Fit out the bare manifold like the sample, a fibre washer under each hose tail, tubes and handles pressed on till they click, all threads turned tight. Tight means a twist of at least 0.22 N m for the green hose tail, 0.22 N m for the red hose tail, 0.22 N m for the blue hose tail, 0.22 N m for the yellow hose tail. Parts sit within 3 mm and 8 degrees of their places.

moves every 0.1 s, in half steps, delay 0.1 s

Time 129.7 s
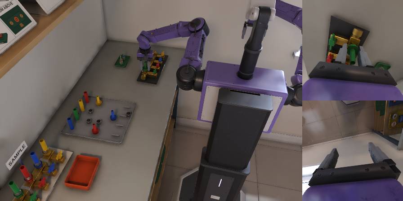C543 R645691588500600500403500526094e680639511 L489745589500600500402500520035e559659557

L500498500500620500500e498500500
L500498500500618500500
L502498500500618500500e500502500
L502496500500618500500
L502496500500620500500e500504502
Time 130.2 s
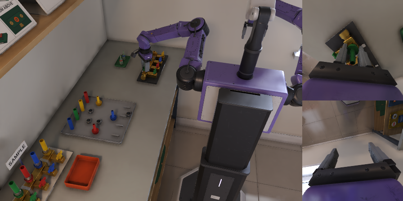C543 R645691588500600500403500526094e680640511 L489745589500600500461500592035e559658556

L502496500500620500500
L502496500500596500500
L502496500500554500500
hold
hold
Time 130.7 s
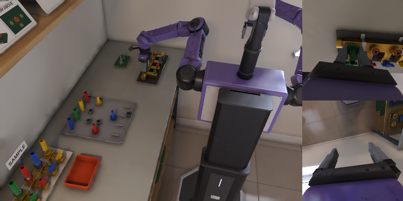C543 R645691588500600500403500526094e680640511 L489746589500600500540500592035e559658556

hold
L502496500500500500512
hold
hold
hold
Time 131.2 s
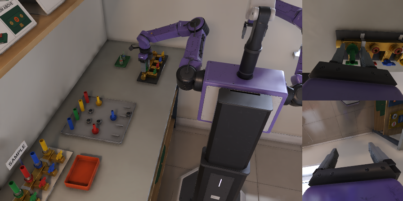C543 R645691588500600500403500526094e680639511 L489745589500600501541500591047e559658556

L498502498500476500500e502506502
L500502498500432500500
L500500500500394500500e502504502
L502498500500376500500
L500498500500372500500e500504502
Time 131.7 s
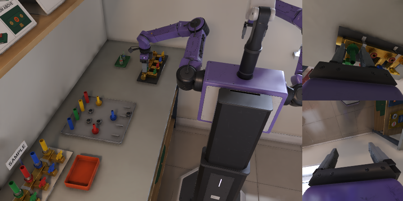C543 R645691588500600500403500526094e680640511 L489745589500600500506500600047e559658556

L500500500500372498500
L500500500500372498500e500506502
L500500500500372500500
L500500500500372500500e502504502
L500500500500372500500
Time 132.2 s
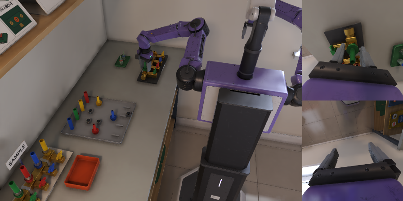C543 R645691588500600500403500526094e680640511 L489745589500600500417500556047e559659557

L500500500500372500500e500502502
L500500500500372500500
L500500500500372500500e502506502
L500500498500372498500
L500500498500374498500e500506502
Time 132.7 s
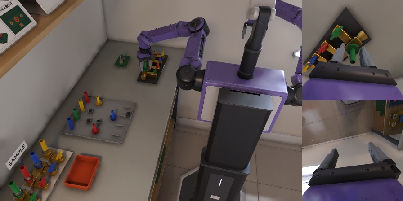C543 R645691588500600500403500526094e680639511 L489745589500600500410500456047e560659557

L500498500500374500500
L500500500500372500500e502502500
L502498500500372500500
L502500500500372500500e502502500
L500500500500372500500
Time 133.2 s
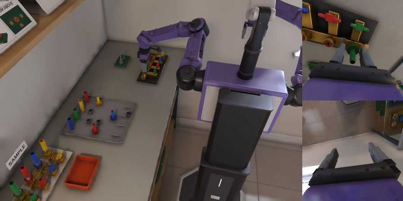C543 R645691588500600500403500526094e680640511 L489745589500600500492500400047e559659557

L500500500500372500500e502504502
L500500500500372500500
L500500500500372500500e502502502
L500500500500372500500
L500498500500374500500e502502500
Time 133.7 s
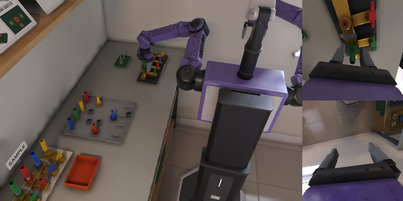C543 R645691588500600500403500526094e680639511 L489745589500600500582500443047e559659557

L500500500500374500500
L500500500500398500500e504502499
L500500500500440500500
hold
hold
